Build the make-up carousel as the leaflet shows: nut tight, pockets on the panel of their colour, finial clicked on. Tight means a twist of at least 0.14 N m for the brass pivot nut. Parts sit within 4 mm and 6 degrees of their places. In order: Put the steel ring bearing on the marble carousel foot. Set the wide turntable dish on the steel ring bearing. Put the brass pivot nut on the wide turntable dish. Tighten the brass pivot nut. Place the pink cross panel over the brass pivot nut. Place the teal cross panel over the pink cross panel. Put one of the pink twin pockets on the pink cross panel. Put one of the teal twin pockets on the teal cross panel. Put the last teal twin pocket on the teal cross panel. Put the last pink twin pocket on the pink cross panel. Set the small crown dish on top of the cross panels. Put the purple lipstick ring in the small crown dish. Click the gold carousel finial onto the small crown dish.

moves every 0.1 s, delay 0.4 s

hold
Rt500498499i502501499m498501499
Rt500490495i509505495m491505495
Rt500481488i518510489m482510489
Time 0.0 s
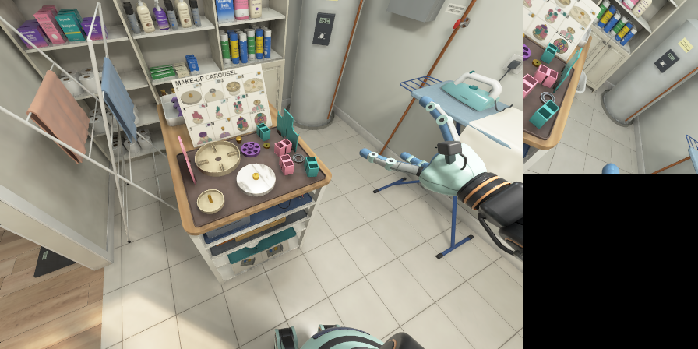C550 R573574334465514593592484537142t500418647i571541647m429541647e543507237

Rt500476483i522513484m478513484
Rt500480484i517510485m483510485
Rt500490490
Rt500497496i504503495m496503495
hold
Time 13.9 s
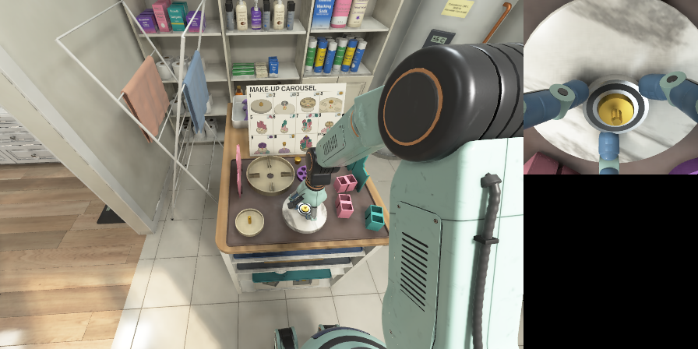C550 R539661342499600500484500599047t500472645i530515646m471515646e546527292

R500501500i505505500m493506501
R500499500i502502500m493506501
R500490500t500498500i498500500m493506501
R499480502501500501500i498499501m498503501
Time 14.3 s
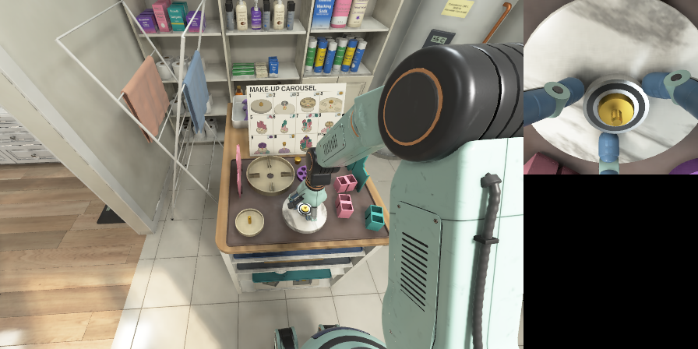C550 R539661341499600500484500599055t500467645i533517646m468516645e546527292

R494475509505500501500m502499500
R488475517510500502500t500493500i505502500m499500500
R485482520512499502500
R485489520513498502500t500493501i505503500m497501500
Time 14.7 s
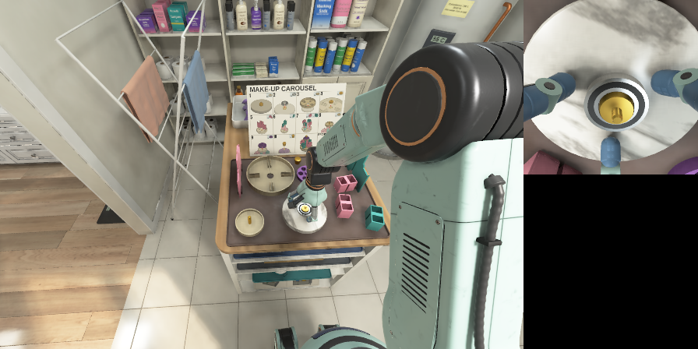C550 R539658341499600500484500599068t500461646i536521646m461523647e547525289

R486494519512498502500t500492500i507504500m494503500
R486496519510498501500t500494500i505503500
R486497521507497501500t500490500i509506500m490505500
R486498521504497500500t500495500i505503500m495503500
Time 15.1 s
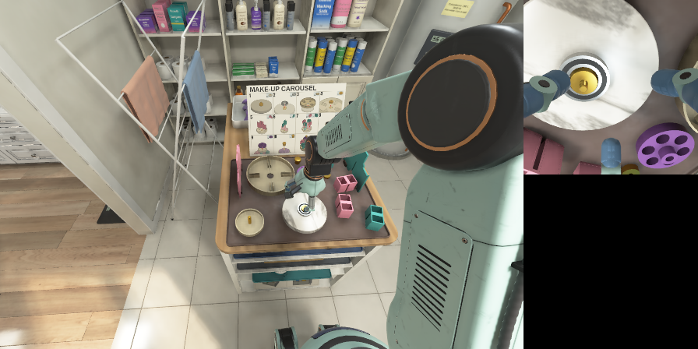C550 R534649349496599514483485597075t500455646i539522646m461523647e546521284

R485498521502497499500t500489500i510506500m490506500
R485498520501496499500t500495500i505503500m496503500
R486499520499496499500t500487500i511506500m489507500
R486500521498497499500t500497500i503502500m496502500
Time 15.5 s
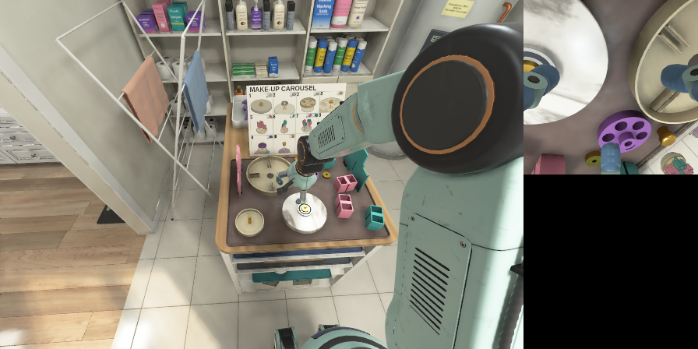C550 R527648358494596526480473594092t500445647i547527647m453527647e544523286

R485500522495497498500t500487500i512507500m488507500
R485500522492497498500t500498500i503501500m497501500
R485501522489498498500t500486500i512507500m488507500
R485502523488498497500t500496500i502501499m498501499
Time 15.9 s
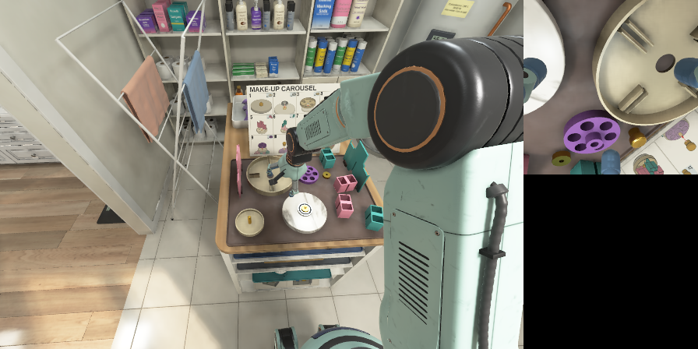C550 R521647367494596526474474593113t500435647i556532647m445532647e540527291

R483505526488498497500t500492500i509505499m491505499
R482508526489499498500t500495499
R488514518493500499500
R495517508
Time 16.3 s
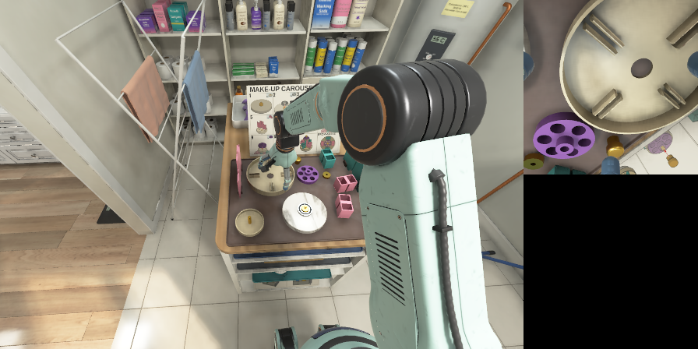C550 R514647377497599512470488595134t500425647i565537647m435538647e536538302

R499510501
R500503500
hold
hold
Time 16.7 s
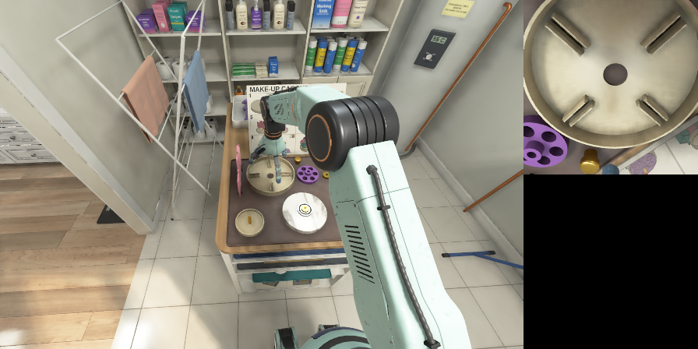C550 R508652385500600498469502595142t500418646i571541646m429541646e532553311

hold
hold
R500507502
R501515504500499499500
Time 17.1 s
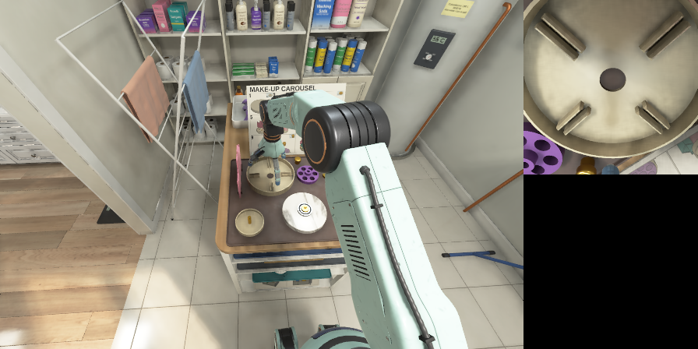C550 R508654385500600499469501595142t500418646i571541646m428541646e532553311

R501521503
R500521501
R500517500
R500512500t500495497i504503497m496503497
R500506500t500485491i512507491m488507491
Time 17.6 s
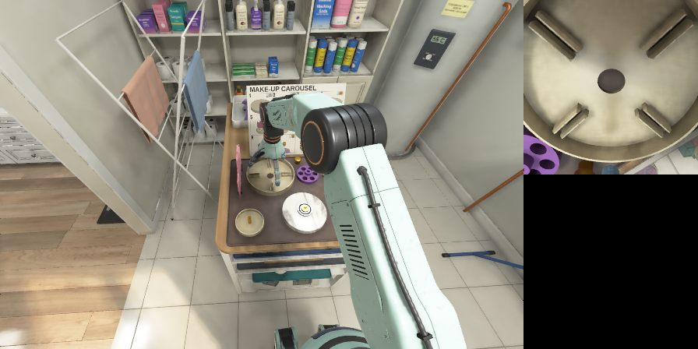C550 R508658386501600499468501595142t500418646i571541646m428541646e531557313

Ri512507491m488507491
hold
Rt500493496i507505495m493504495
Rt500492495i509506494m492505494
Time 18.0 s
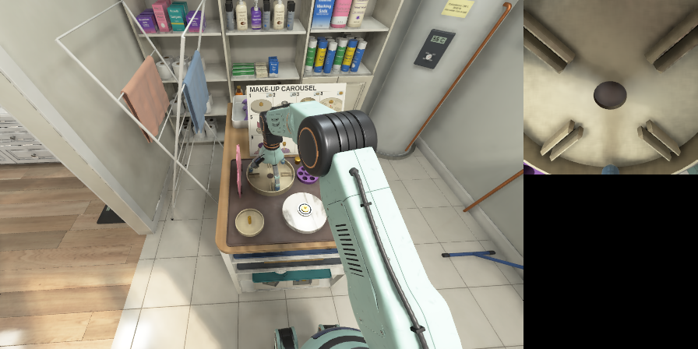C550 R508665387501600499468501595142t500415645i573542645m427542645e531560315

Rt500491494i510506493m490506493
Rt500490493i511507492m489507492
Rt500489493i513508491m488508492
Rt500488493i514509491m487508491
Rt500487492i515510489m485509490
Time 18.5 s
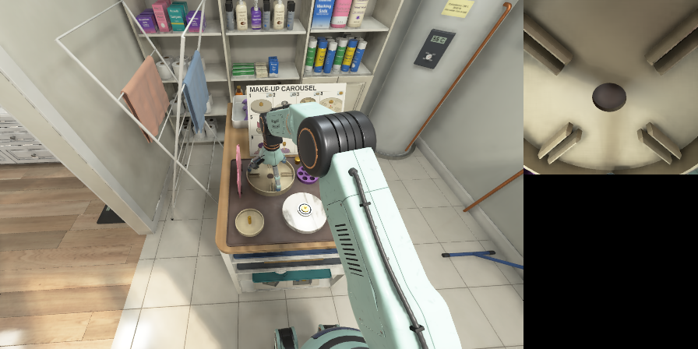C550 R508665387501600499468501595142t500409640i577544641m423544641e531560315

Rt500486492i516510488m484510489
Ri517511487m483510488
Ri519512486m482511487
Ri520513485m481512485
R500498500i521513483m480512484
R501489499i522514481m479513482
R503478496i523514480m478513481
R510472484i524514479m477513480
R518471472t500484491i525514478m475513479
R524473464i526514477m474513478
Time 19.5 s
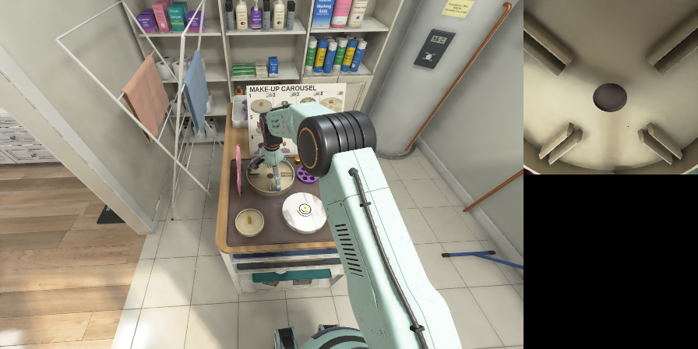C550 R508664386501600499468501595142t500410640i578545642m423545641e531558314

R527478460t500483490i526515475m473513477
R529481458i528515472m472513476
R528485457t500481489i529515470m471513472
R529489456t500480489i528514470m470514470
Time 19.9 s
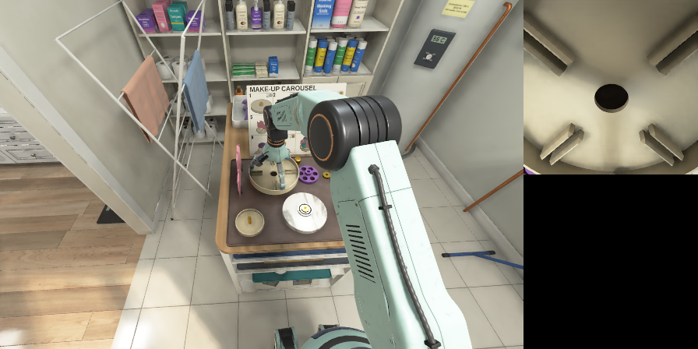C550 R514653378500600500468501595142t500411641i578546643m423547640e536543305

R529494457t500480488i526512471m470513468
R527502460t500479488i524511474m472512471
R522509467t500479487i522509475m474511473
R514515480t500479487i520507476m477510474
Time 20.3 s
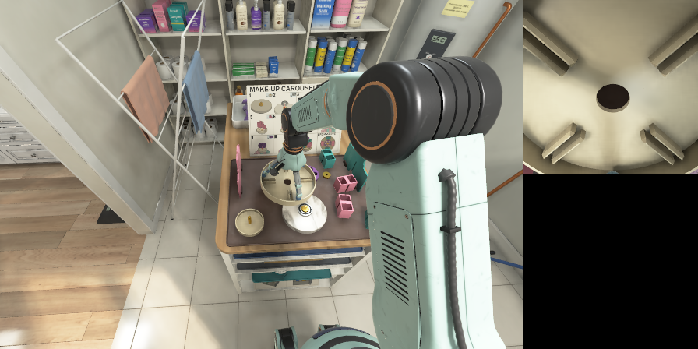C550 R526645359500600500468500595142t500412641i577547644m423547644e542527292

R506517491i519506477m479509476
R502512497t500480487i519507477m482508477
Ri519508476m482508477
Ri519510476m482509477
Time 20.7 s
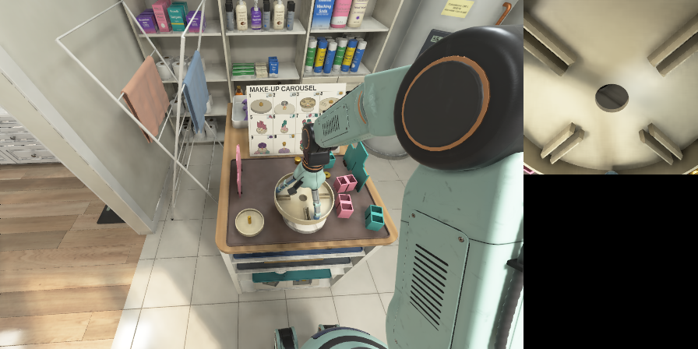C550 R537647344500600500468500595142t500411641i576546645m422545644e546522285

Ri519511476m482510476
Ri519511476m481511476
R500501501501500500500i518512476m481511476
R500505502502500500500i518512476m481512476
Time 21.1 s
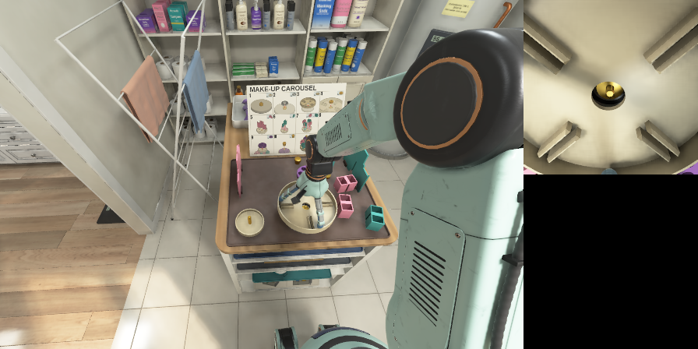C550 R538652342500600499468501595142t500408639i577542646m423542646e546523286

R499509502i518512476m482512476
R499512501i518512476m482512476
R500510500i518512476m482512476
R500505500i518513476m482512476
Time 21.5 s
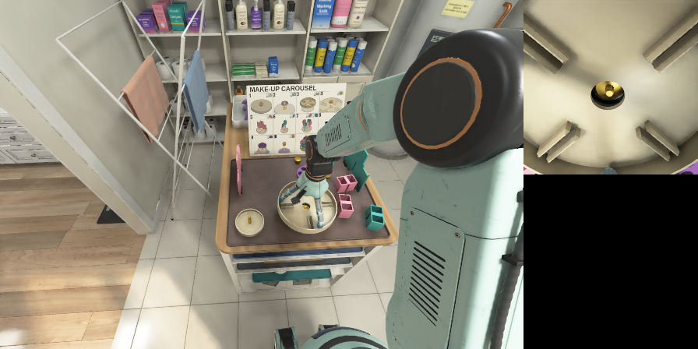C550 R538653343500600500468500595142t500408639i577542646m423542646e546523287

Ri518513476m482513476
Ri518513476m482513476
Ri518513476m482513476
R500500500i518513476m482513476
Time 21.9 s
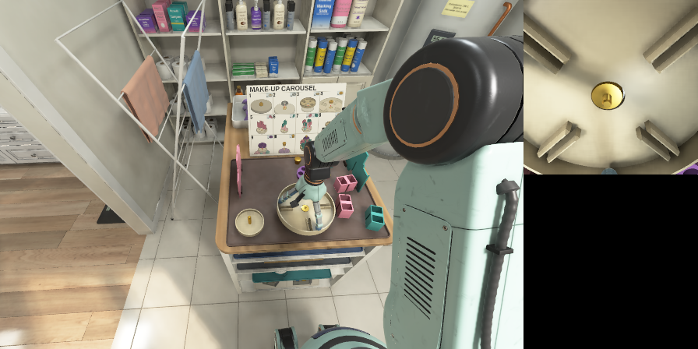C550 R538656343500600501468500595142t500408639i577542646m423542646e546525289

Ri517514476m482513476
Rt500482489i517514476m482513476
Ri517514476m483513476
Ri517514476m483514476
R500500500501500500500i517514476m483514476
Ri517514476m483514476
Ri517514476m483514476
Ri517514476m483514476
Ri517514476m484513477
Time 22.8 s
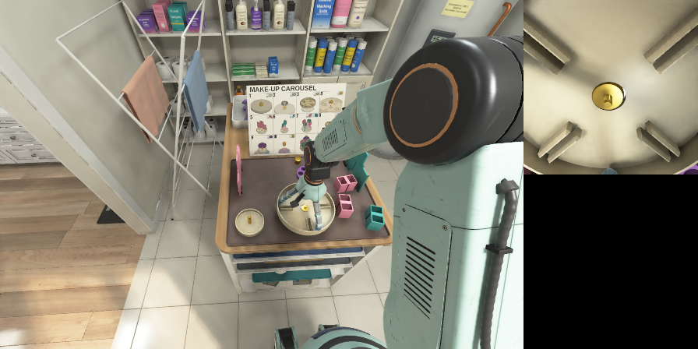C550 R538656343500600501468499595142t500409640i577543645m423543645e546525289

Ri517514476m484513477
Ri517514476m484513477
Ri517514476m484513477
Rt500481488i517514476m484513477
Rt500481487i517514476m484513477
Ri517515476m484513477
Ri517515476m484513477
Ri516514476m484513476
Rt500480487i516514477m485513477
Rt500479487i516513477m485513477
Rt500479486i516513476m485513476
Ri516514477m485513477
Rt500479486i516514477m485514477
Rt500478486i516514477m485514477
Rt500478485i516514476m485514476
Rt500477485i516514477m485514477
Ri515514477m485514477
Rt500477484i515514476m485514476
Rt500477484i515514477m485514477
Ri515514477m485514477
Rt500496501i498502497m502502497
Rt500505505i495498500m505498500
Rt500508505i493497502m507496502
Rt500515505i478486507m522486507
Rt500524506i462477507m538477507
